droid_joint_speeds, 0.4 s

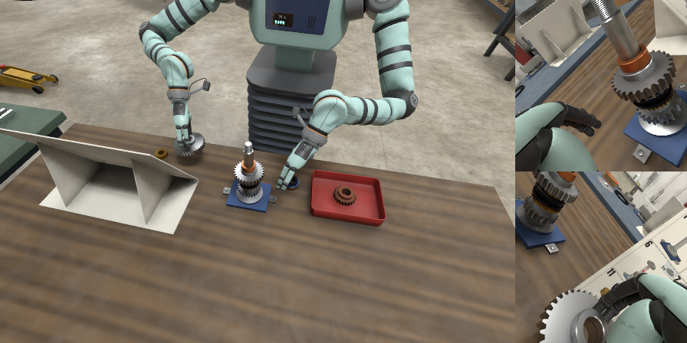R joints 22 60 -32 122 59 -76 60, 437 -247 100, 0 0 -100, 97 26 0, 36, tips 13 15 105, 18 64 105, 4 63 105. L joints 36 30 -35 104 55 -87 64, 499 83 99, -4 -17 -99, -97 26 0, 81, tips 13 11 103, 18 -89 104, 3 -90 105. Torso joints 296. Base. Camera 950 115 625, -63 -17 -76, -27 96 1

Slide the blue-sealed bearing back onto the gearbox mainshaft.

[0.37, 0.10, 0.04, 0.16, 0.45, -0.42, 0.30, 0.74, 0.000, 0.000, 0.000, 0.000, 0.000, 0.000, 0.000, 0.000, 0.000, -0.29, 0.12, -0.16, 0.29, -0.38, -0.12, 0.08, 0.00, 0.000, 0.000, 0.000, 0.000, 0.000, 0.000, 0.000, 0.000, 0.000, 0.000, 0.000, 0.000, 0.000]
